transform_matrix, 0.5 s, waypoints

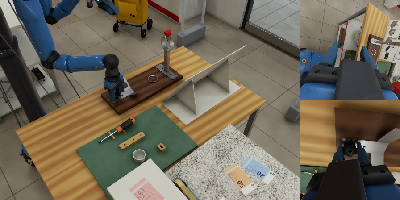R 361 -405 54, 0 0 -100, 82 57 0, 37. L 494 66 262, 54 -20 -82, 32 -85 42, 62. Base. Camera 195 -1421 1073, 23 66 -72, 94 -34 -1
right matrix: -0.571 0.821 0.000 0.361 0.821 0.571 -0.004 -0.405 -0.003 -0.002 -1.000 0.054; gripper: 0.037
left matrix: 0.778 0.320 0.541 0.494 0.486 -0.852 -0.196 0.066 0.398 0.415 -0.818 0.262; gripper: 0.062
base: 0.000 0.000 0.000

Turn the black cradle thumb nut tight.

right matrix: 0.244 0.970 -0.003 0.359 0.970 -0.244 -0.002 -0.405 -0.003 -0.002 -1.000 0.054; gripper: 0.027
left matrix: 0.778 0.320 0.541 0.493 0.486 -0.852 -0.196 0.066 0.398 0.415 -0.818 0.262
